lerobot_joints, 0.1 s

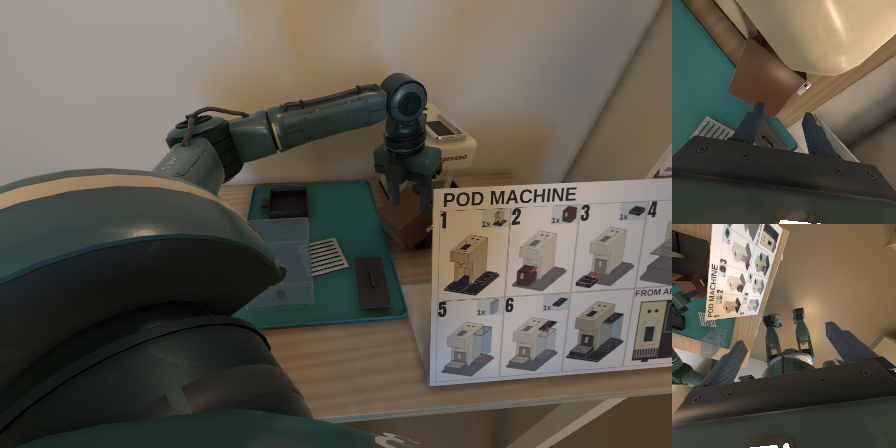R joints 152 3 -123 48 -27 115 -139, 411 -64 552, 0 0 -100, 0 -100 0, 110. L joints 65 62 -59 93 82 -88 36, 506 349 131, 16 -14 -98, 15 -97 17, 54. Torso joints 351. Base. Head 50 41. Camera 83 65 507, 48 58 -66, 77 -64 0
{"right_j1.pos": 152.1, "right_j2.pos": 3.0, "right_j3.pos": -123.2, "right_j4.pos": 48.2, "right_j5.pos": -27.4, "right_j6.pos": 115.2, "right_j7.pos": -139.4, "right_grip.pos": 100, "left_j1.pos": 65.3, "left_j2.pos": 62.2, "left_j3.pos": -58.8, "left_j4.pos": 93.0, "left_j5.pos": 82.4, "left_j6.pos": -87.6, "left_j7.pos": 36.5, "left_grip.pos": 49, "t1.pos": 351.4, "forward.pos": 0.0, "left.pos": 0.0, "turn_left.pos": 0.0, "pan.pos": 50.4, "tilt.pos": 41.2}

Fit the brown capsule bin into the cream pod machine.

{"right_j1.pos": 152.2, "right_j2.pos": 3.0, "right_j3.pos": -123.2, "right_j4.pos": 48.2, "right_j5.pos": -27.4, "right_j6.pos": 115.1, "right_j7.pos": -139.4, "right_grip.pos": 100, "left_j1.pos": 64.6, "left_j2.pos": 63.8, "left_j3.pos": -58.3, "left_j4.pos": 93.0, "left_j5.pos": 82.8, "left_j6.pos": -86.1, "left_j7.pos": 30.2, "left_grip.pos": 86, "t1.pos": 351.4, "forward.pos": 0.1, "left.pos": 0.0, "turn_left.pos": 0.0, "pan.pos": 50.4, "tilt.pos": 41.2}
